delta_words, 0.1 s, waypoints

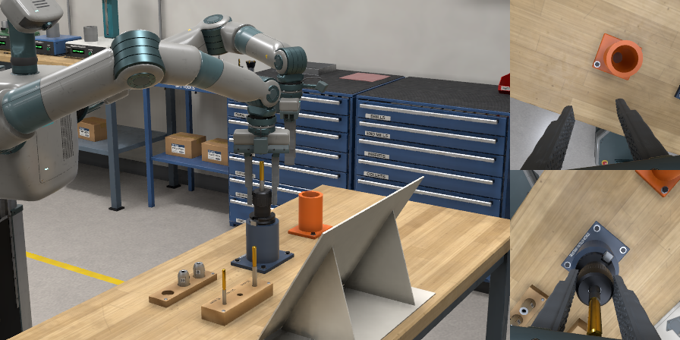R 11 632 1922, 0 100 0, 100 0 -7, 46. L 88 604 2192, 0 100 0, -10 0 -99, 58. Camera 792, 0 28 96, 100 1 0

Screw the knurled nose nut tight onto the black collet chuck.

R up 1 cw 1 close 9 L right 0 tipaway 0
